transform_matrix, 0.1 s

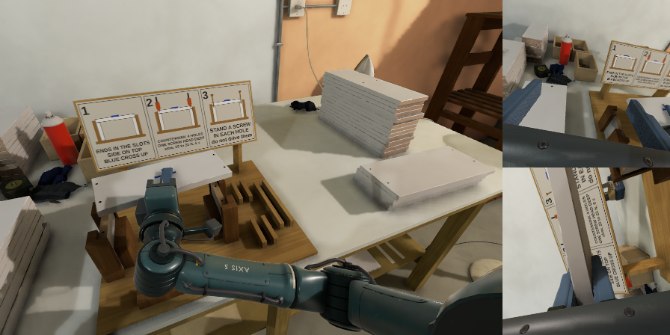R 555 -22 195, 98 -17 1, 3 7 -100, 15. L 445 302 344, 94 -19 -30, -19 -98 3, 110. Base. Head -22 36. Camera 111 -32 513, 76 -30 -58, -37 -93 0
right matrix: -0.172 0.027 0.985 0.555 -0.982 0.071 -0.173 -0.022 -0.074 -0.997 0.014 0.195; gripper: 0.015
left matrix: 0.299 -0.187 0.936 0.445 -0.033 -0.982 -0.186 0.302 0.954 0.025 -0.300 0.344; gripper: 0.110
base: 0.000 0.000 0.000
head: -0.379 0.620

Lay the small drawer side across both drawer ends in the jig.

right matrix: -0.291 0.006 0.957 0.547 -0.957 0.014 -0.291 -0.011 -0.015 -1.000 0.002 0.177; gripper: 0.000
left matrix: 0.299 -0.188 0.936 0.445 -0.033 -0.982 -0.187 0.301 0.954 0.025 -0.299 0.344
head: -0.379 0.621
